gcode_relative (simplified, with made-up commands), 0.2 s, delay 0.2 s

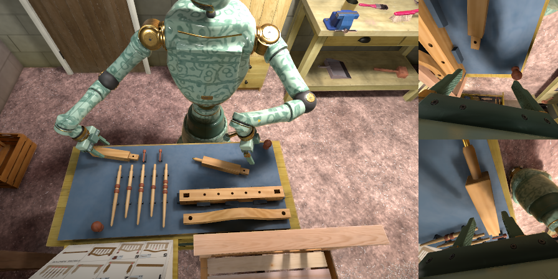R 421 -486 78, 6 42 -91, -99 12 -1, 58. L 444 216 164, 10 42 -90, -97 23 0, 110. Base. Camera 922 -13 1064, -50 3 -86, -2 100 4

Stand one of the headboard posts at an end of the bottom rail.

T1 G91 G1 X-0.3 Y3.8 Z-3.7
